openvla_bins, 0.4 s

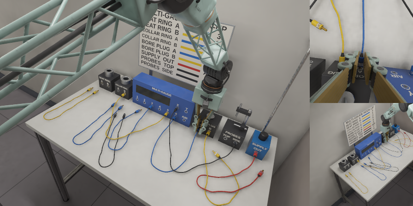R 218 125 1005, -9 79 61, -85 -37 37, 13. Base. Camera 754, 8 -78 -62

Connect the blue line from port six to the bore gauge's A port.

132 124 134 128 128 128 0 128 128 128
